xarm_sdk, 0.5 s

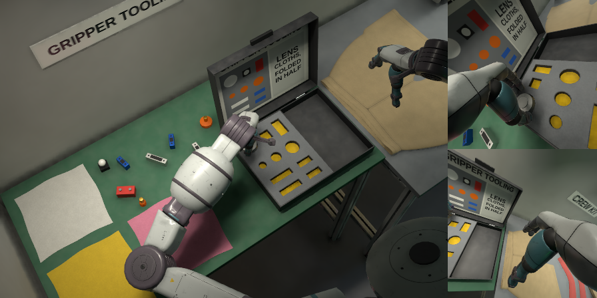R 705 -201 328, 0 0 -100, 100 0 0, 119, tips 21 -14 152, 30 130 154, 6 130 155. L 778 183 65, -4 0 -100, -92 38 4, 64, tips 21 -16 153, 30 -100 155, 6 -100 155. Base. Camera -17 433 1490, 48 -10 -87, -27 -96 -4
right.set_servo_cartesian([705.4, -200.9, 327.7, -180.0, 0.0, 90.0])
right.set_gripper_position(850)
right.move_thumb(21.3, -13.5, 151.9)
right.move_index(30.0, 129.5, 153.6)
right.move_middle(5.7, 130.2, 154.5)
left.set_servo_cartesian([778.5, 182.9, 65.2, 177.9, -0.9, -112.5])
left.set_gripper_position(454)
left.move_thumb(21.3, -15.9, 153.3)
left.move_index(29.6, -100.0, 155.0)
left.move_middle(5.6, -99.9, 154.7)
base.move(0.0, 0.0, 0.0)

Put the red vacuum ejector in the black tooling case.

right.set_servo_cartesian([705.2, -201.1, 328.0, -180.0, 0.0, 90.0])
left.set_servo_cartesian([761.1, 247.1, 104.6, 179.7, 0.1, -110.3])
left.set_gripper_position(401)
left.move_thumb(21.4, -19.4, 153.1)
left.move_index(29.6, -96.2, 154.8)
left.move_middle(5.7, -96.4, 154.5)
